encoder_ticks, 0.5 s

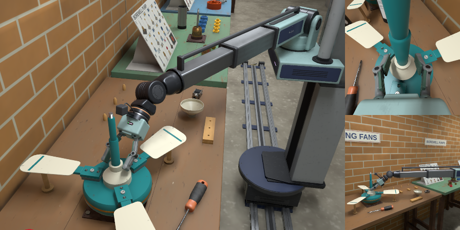R joints -53 88 258 258 24 -36 151, 694 962 1019, 28 78 -56, 94 -34 0, 57. Torso joints 683. Base. Camera 463 1597 1601, 10 -83 -54, -99 -13 2
1440,3054,258,258,2325,1641,3760,57,683,0,0,2048

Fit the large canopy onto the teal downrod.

1448,3079,234,234,2321,1615,3765,57,683,0,0,2048
